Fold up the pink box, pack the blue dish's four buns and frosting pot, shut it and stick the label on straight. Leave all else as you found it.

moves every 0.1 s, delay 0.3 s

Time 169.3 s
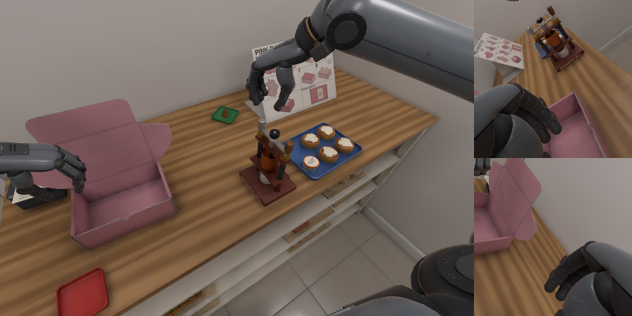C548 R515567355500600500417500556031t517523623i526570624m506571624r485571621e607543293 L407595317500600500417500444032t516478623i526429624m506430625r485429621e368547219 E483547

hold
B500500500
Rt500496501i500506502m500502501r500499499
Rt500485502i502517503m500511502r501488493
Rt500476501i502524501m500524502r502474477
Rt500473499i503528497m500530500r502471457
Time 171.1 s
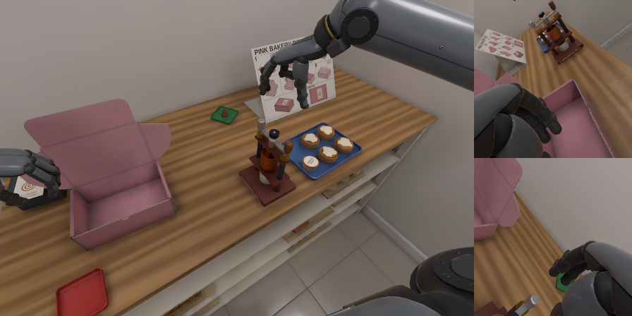C548 R525568362500600502422499563086t517495624i528597625m506598625r487540567e610539287 L395596315500600500418500443032t516478623i526429624m506430625r485429621e369543214 E483547

R539526522503511498500t500502499 L450502489e499504504
R533536513502510497500t500502500 L469501492500499501500e499502503
R526544506501508497500t500504501i500497501m500497500r500500499 L489500497
R521551500500507497500t500501500i500499500m500499500r500500499
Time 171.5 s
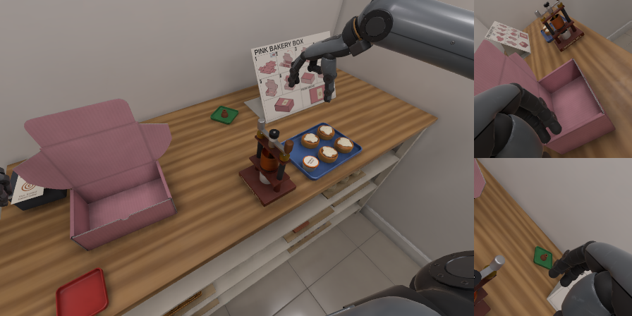C548 R547572376503600506434498575082t517496624i528594625m506595625r487540567e612535282 L368597309501600500419500441032t516478623i526429624m506430625r485429621e369542213 E483547

R516553497500507498500t500503500i500498500m500499500
R511553496500505498500t500506500i500497500m500498500r500500498
R507553497500503498500t500500499i500501500m500501500r500500501
R503554499501502499500r500500501
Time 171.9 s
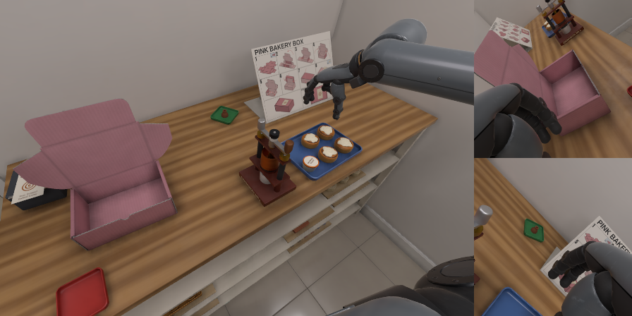C548 R559591380508600506444499583077t517499624i528593625m506593625r487540566e613534279 L360597308500600500420500440032t516478623i526429624m506430625r485429621e369543213 E483547

R502555500e501533507
R501554500t500498500e501536506
R500550500i500501500e499537503
R500532500e499523501
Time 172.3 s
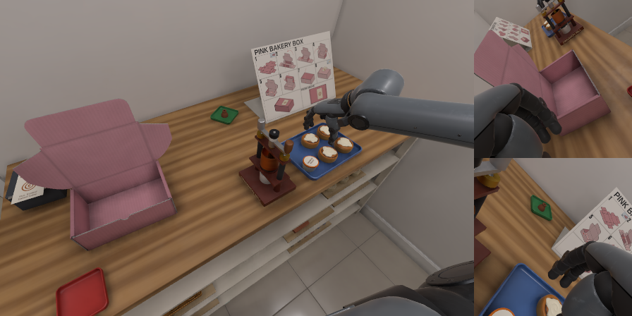C548 R563614378511599506449500586075t517501623i528593625m506593625r487540566e614543280 L360597308500600500420500440032t516478623i526429624m506430625r485429621e369543213 E483547

Re499509501
R500499500
hold
hold
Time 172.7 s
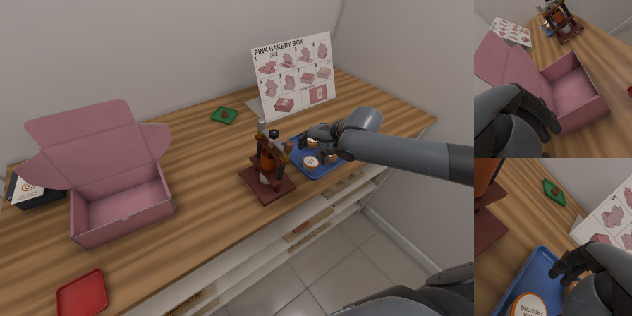C548 R563633378511599506449500586078t517499623i528594625m506594625r487540567e614556281 L360597308500600500420500440032t516478623i526429624m506430625r485429621e369543213 E483547

hold
R500500501 L501499501
R500500502 L501499501
hold
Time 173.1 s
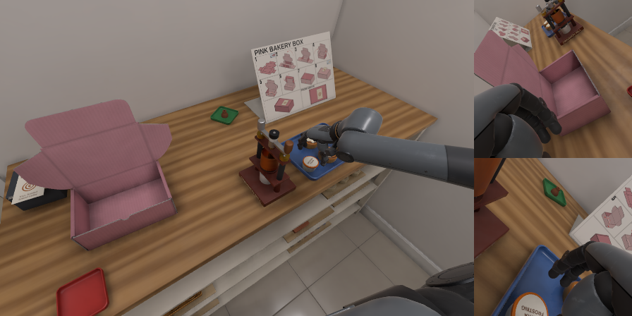C548 R563634378511599506449500586078t517499623i528594625m506594625r487540567e614557281 L360598308500600500420500440032t516478623i526429624m506430625r485429621e369543213 E483547

R500499500
hold
hold
R501510499t500506500i500496500m500495500
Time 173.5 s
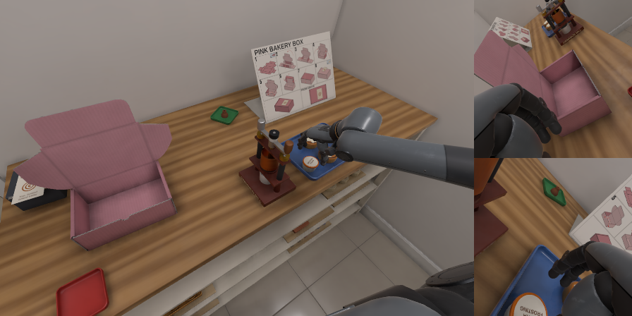C548 R563634379511599506449500586078t517499623i528594625m506594625r487540567e614557282 L360597308500600500420500440032t516478623i526429624m506430625r485429621e369543213 E483547

R501520498
R501525498t500506500i500496500m500495500
R501523498t500505500i500496500m500495500
R500514499t500505500i500496500m500495500
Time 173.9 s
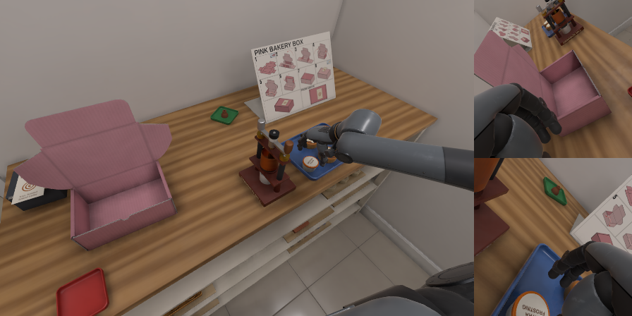C548 R563637379511599506449500586073t517502623i528592625m506591625r487540567e614558282 L361597308500600500420500440032t516478623i526429624m506430625r485429621e369543214 E483547

R500504499t500505500i500496500m500495500
Rt500505500i500496500m500495500
Rt500504500i500496500m500495500
Rt500504500i500496500m500495500
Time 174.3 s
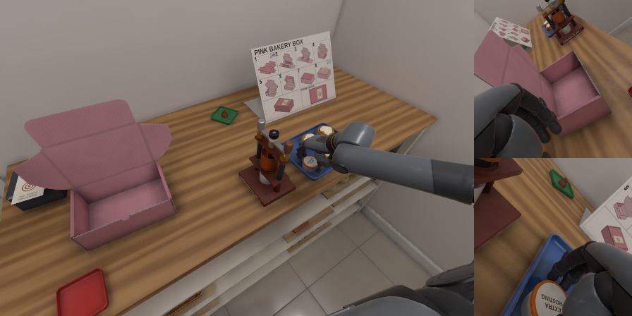C548 R563644378511599506449500586061t517508623i527587625m506585625r487540567e613564281 L360597308500600500420500440032t516478623i526429624m506430625r485429621e369543213 E483547

Rt500504500i500495500m500495500
Rt500504500i500495500m500495500
Rt500504500i500495500m500495500
Rt500504500i500495500m500495500
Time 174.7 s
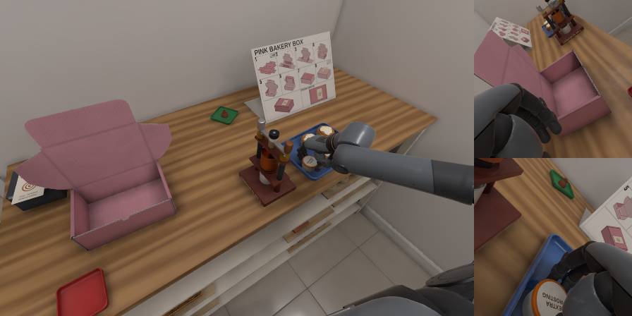C548 R564644378511599506449500586051t517513623i527582625m506579625r487540567e613564281 L360597308500600500420500440032t516478623i526429624m506430625r485429621e369543213 E483547

R500498500t500499500i500499500m500499500
R500490500t500504499i500498499m500499499r500500499
R500478500t500507499i500498499m500498499r500500497
R500466500
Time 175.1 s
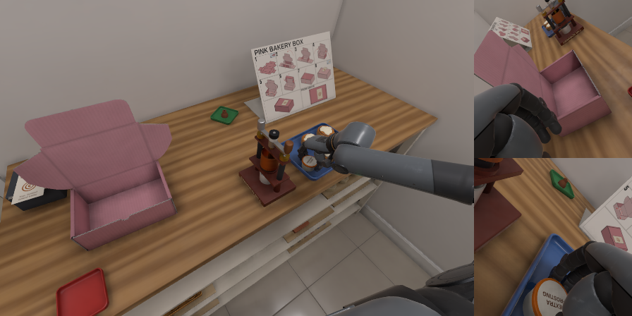C548 R564644378511599506449500586044t517515624i526577625m506574625r487540567e613564281 L360597308500600500420500440032t516478623i526429624m506430625r485429621e369543213 E483547

R499458499i500496500m500496499r500500497
R499454499t501506500r500500497
R500454499r500500497
R500454500r500500497
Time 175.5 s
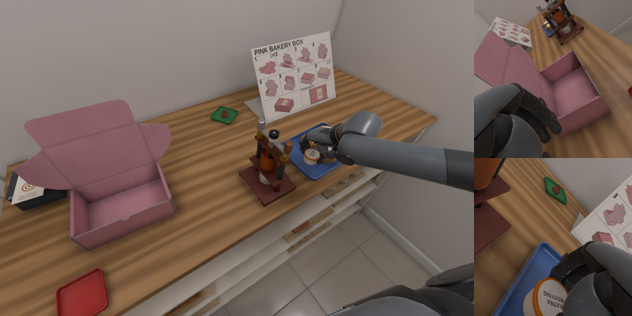C548 R564634378511599507449500586043t517516623i526578624m506574625r487540564e614558281 L360597308500600500420500440032t516478623i526429624m506430625r485429621e369543213 E483547

R498453501
R496451501499499501500r500501498
R494450501499498501500
R491449503500497502500
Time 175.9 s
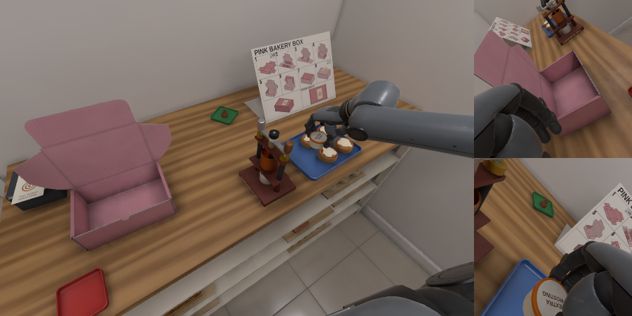C548 R563614378511599507449500586043t517516624i526577625m506574624r487541560e614543279 L360597308500600500420500440032t516478623i526429624m506430625r485429621e369543213 E483547

R487448504500496502500
R481449503500495502500
R474453501500495502500
R464462497500494502500
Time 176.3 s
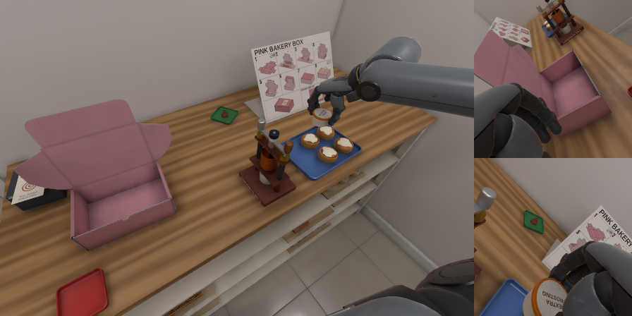C548 R560592379508599507446498584043t517516624i526577625m506574624r487541559e613532278 L361597308500600500420500440032t516478623i526429624m506430625r485429621e369543214 E483547

R456472493500494502500
R451483489499494501500
R448491487500494500500e487519527
R446496485500493500500e484515527
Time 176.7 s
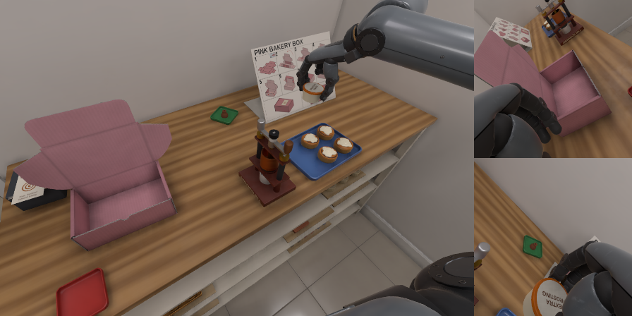C548 R547573379504600507439497579043t517516624i526577625m506574624r487541559e612537283 L360597308500600500420500440032t516478623i526429624m506430625r485429621e369543213 E483547

R447499484500494501500e482516527
R448501484500494501500
R448504484500494501500
R448508484500494500500
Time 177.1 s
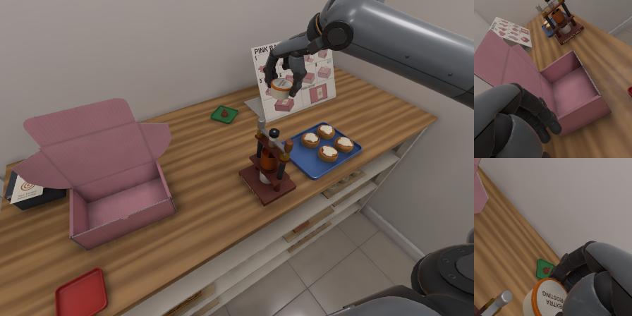C548 R524569373503600507432497573043t517516624i526577625m506574624r487541559e606544294 L360596308500600500420500440032t516478623i526429624m506430625r485429621e369543213 E483547

R448511484500494500500
R449514484500494500500
R451517483500494500500
R453521483500494500500
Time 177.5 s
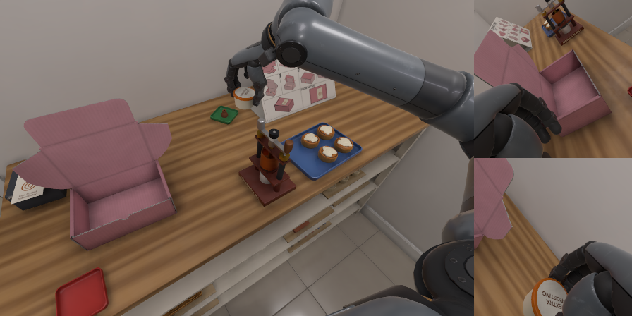C548 R501572367503600507426497567043t517516624i526577625m506574624r487541559e596552307 L360597308500600500420500440032t516478623i526429624m506430625r485429621e369543213 E483547

R455525483500495500500
R456528483500495500500
R458531483500495500500
R459533483499495501500e472515507
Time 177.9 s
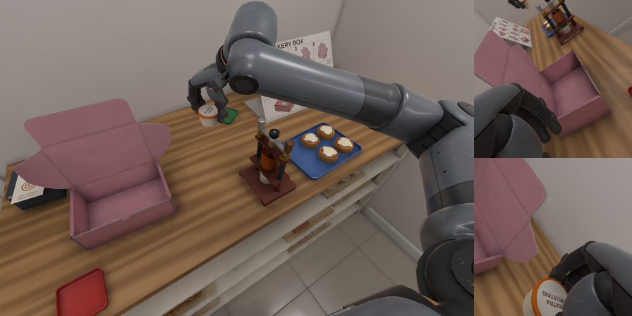C548 R480580360503600507420498560043t517516624i526577625m506574624r487541559e583559316 L361597308500600500420500440032t516478623i526429624m506430625r485429621e369543213 E483547

R460533484499495500500
R460533484500494500500
R460534483500494500500
R460534483500495500500
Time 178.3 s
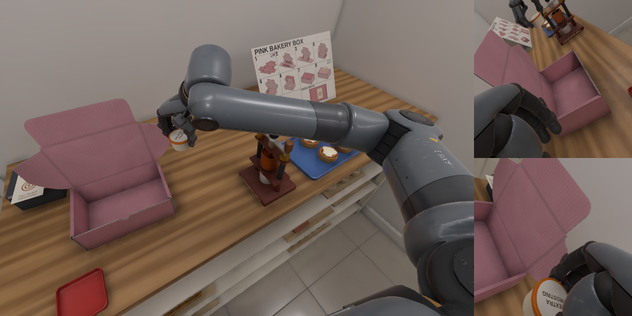C548 R461594353503600506416499554043t517516624i526577625m506574624r487541559e569566321 L361597308500600500420500440032t516478623i526429624m506430625r485429621e369543213 E483547

R461535484500496500500
R468539486500496500500
R478540489500497500500
R490527494
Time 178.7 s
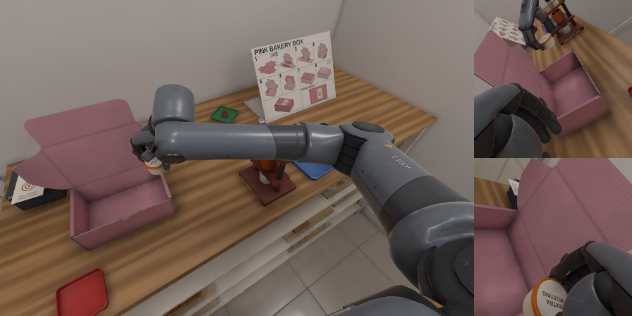C548 R443609346503600506412500547043t517516624i526577625m506574624r487541559e555573322 L361597308500600500420500440032t516478623i526429624m506430625r485429621e369543213 E483547

R498510498
R501500500500500501500
hold
R500502500
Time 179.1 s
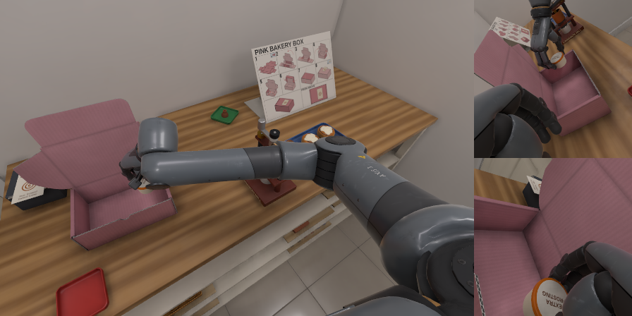C548 R435622342504600506410501544043t517516624i526577625m506574624r487541559e546579320 L361597308500600500420500440032t516478623i526429624m506430625r485429621e369543213 E483547

R500514499t499507499m500498500r500501499
R501528499e502509496
R502534499
R502534498
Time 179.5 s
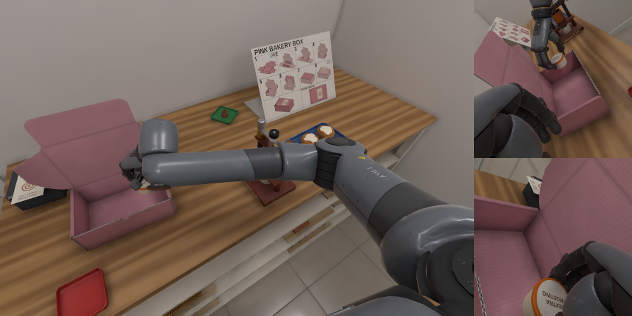C548 R435623342503600507410500544043t517516624i526577625m506574624r487542559e546580320 L360597308500600500420500440032t516478623i526429624m506430625r485429621e369543213 E483547

R501528498
R501521499t502506500m500496499
R500517500
R500515500
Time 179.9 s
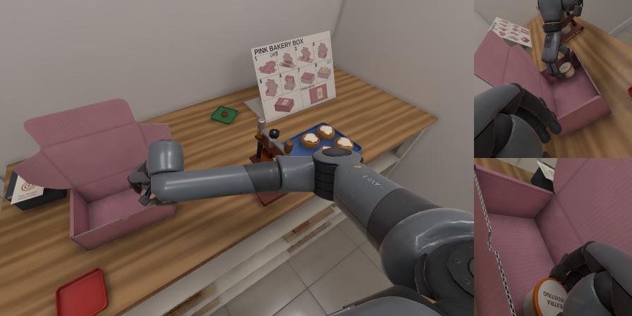C548 R436635342503600506410500544043t516517623i526577625m506575625r487542558e546585318 L361597308500600500420500440032t516478623i526429624m506430625r485429621e369543213 E483547

R501509500
hold
hold
R500500500t500503500i500498500m500499500
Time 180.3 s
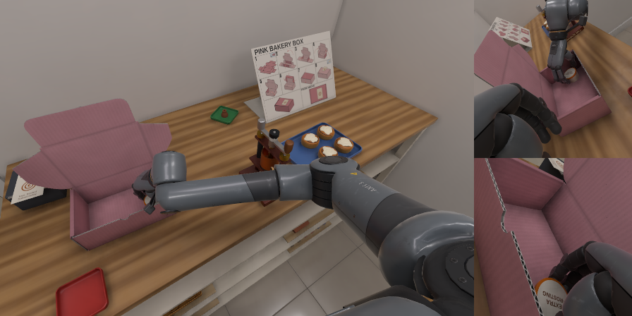C548 R436644341503600506410500544043t517516624i526577625m506574625r487542558e546588315 L361597308500600500420500440032t516478623i526429624m506430625r485429621e369543213 E483547

Rt500499500i500499500m500499500
Ri500501500m500501500
Rt500499500i500502500m500502500
Rt500498500i500503500m500503500
Rt500497500i500503500m500503500
Rt500492500i501508500m500510500r500499503
Rt500488500i501512500m500515500r500499505
Rt500484500i502516500m500518500r500499505
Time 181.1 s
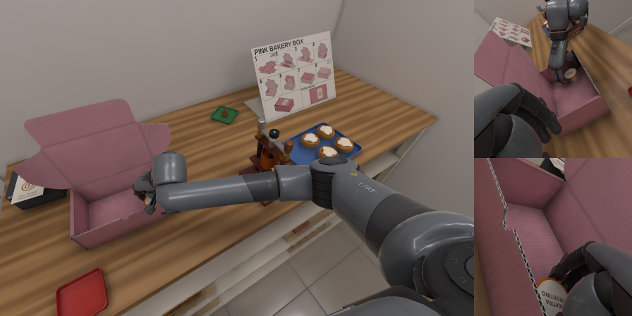C548 R436644341503600507410500544047t517514624i527579625m506576625r487542558e546589315 L360597308500600500420500440032t516478623i526429624m506430625r485429621e369543213 E483547

Rt500486500i501513500m500515500r500499505
Rr500499504
Rt500495499
R501498500
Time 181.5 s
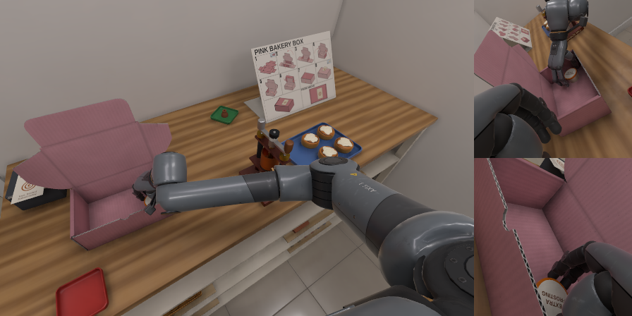C548 R436644341503600507410500544074t517502624i528593625m506591625r487541562e546589315 L361597308500600500420500440032t516478623i526429624m506430625r485429621e369543213 E483547

R501495500r500500501
R498482501
R495462502
R494448503e496476513
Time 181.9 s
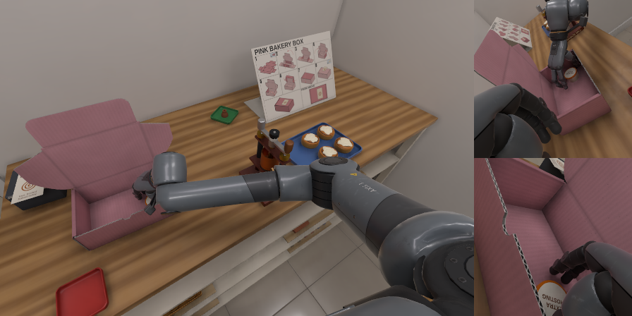C548 R436644341503600507410500544090t517494624i528600625m506600625r487540566e546589315 L361597308500600500420500440032t516478623i526429624m506430625r485429621e369543213 E483547

R497444504500501500500t500501501e497473513
R508449508500504500500
R524457513500507500500
R536462516500509500500
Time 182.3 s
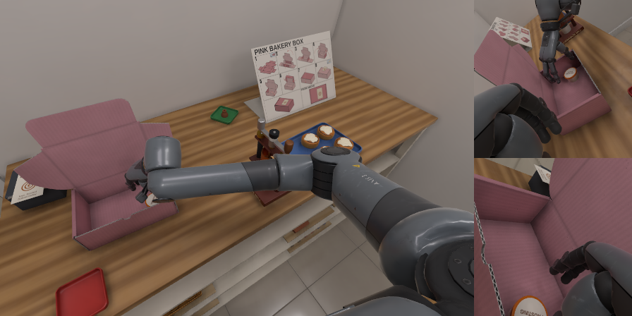C548 R434630342503600507410500544091t517492623i528600625m506600625r487540567e545583319 L360597308500600500420500440032t516478623i526429624m506430625r485429621e369543213 E483547

R541465518500509500500
R541466518500510500500
R541466518500510500500
R540466517500510500500e530482499
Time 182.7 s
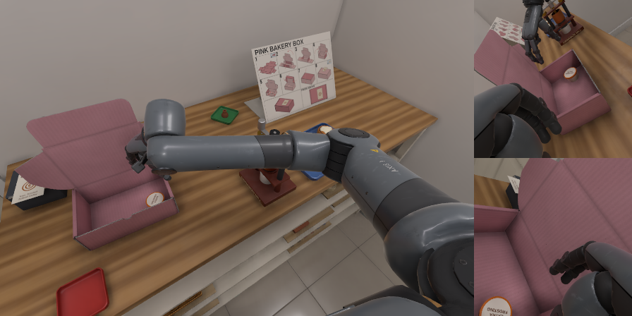C548 R443611347503600507415499552090t517493624i528600625m506600625r487540567e552575322 L361597308500600500420500440032t516478623i526429624m506430625r485429621e369543213 E483547

R541467517500510500500
R541468518500510500500
R543469519500511500500
R545471518501511500500
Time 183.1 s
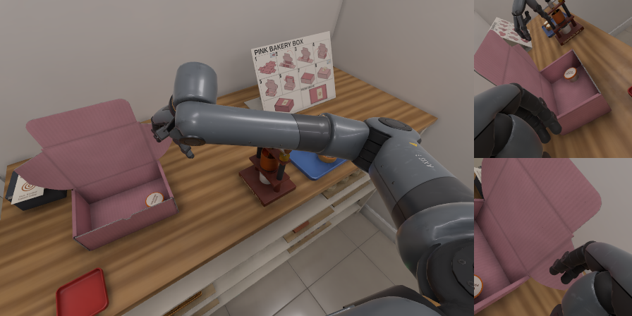C548 R460596355503600507423498564090t517493624i528600625m506600625r487540567e566569321 L361597308500600500420500440032t516478623i526429624m506430625r485429621e369543213 E483547

R545475518501511500500
R547478518500511500500
R548481518500511500500e528485485
R550485519500512500500e528484483
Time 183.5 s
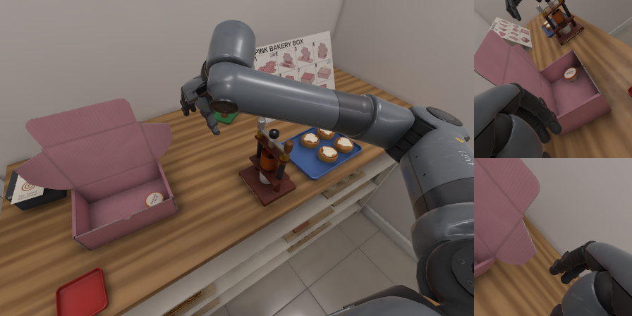C548 R479582362503600507435497576090t517493624i528600625m506600625r487540567e578562318 L360597308500600500420500440032t516478623i526429624m506430625r485429621e369543213 E483547

R552489519500512500500
R552494518500512499500
R552496518500512499500
R552498518500512500500
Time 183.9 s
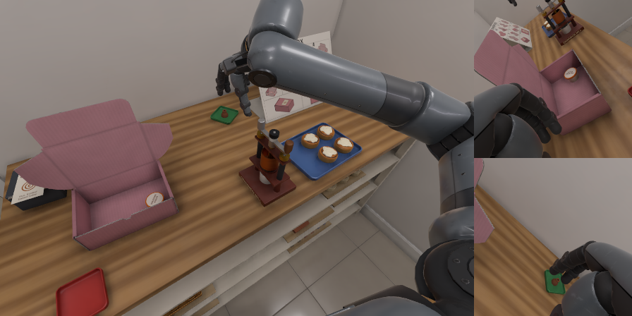C548 R500574370504600507449496586090t517493624i528600625m506600625r487540567e591556311 L360597308500600500420500440032t516478623i526429624m506430625r485429621e369543213 E483547

R553500518500512500500
R553504517500512500500
R552509516500513499500
R550516515499513499500e513487480
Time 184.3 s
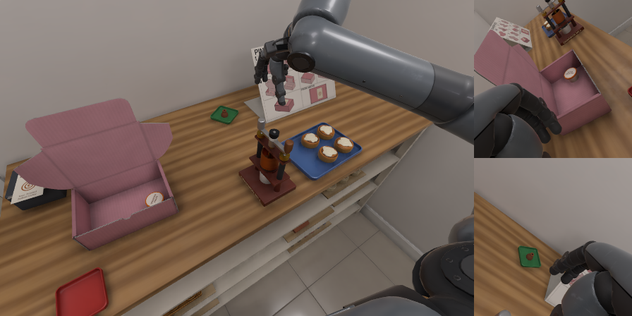C548 R523572377505600506465496594090t517493624i528600625m506600625r487540567e601551302 L360597308500600500420500440032t516478623i526429624m506430625r485429621e369543213 E483547

R547524513499513499500
R543531511500512499500
R539537509500512498500
R536542507499512498500
